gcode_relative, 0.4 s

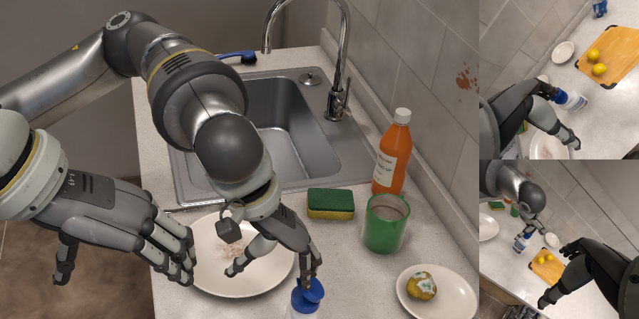R 384 -197 1363, 0 0 -100, 100 0 0, 81, tips 13 -10 103, 18 89 104, 3 90 105, -11 90 102, -24 88 86. L 549 -73 1168, -25 4 -97, -96 14 25, 81, tips 13 10 103, 18 -89 104, 3 -90 105, -11 -90 102, -24 -88 86. Camera 415 -525 1724, 16 77 -62, 98 -20 1

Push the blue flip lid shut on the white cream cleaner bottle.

T2 G91 G1 X-7.5 Y1.3 Z-14.4
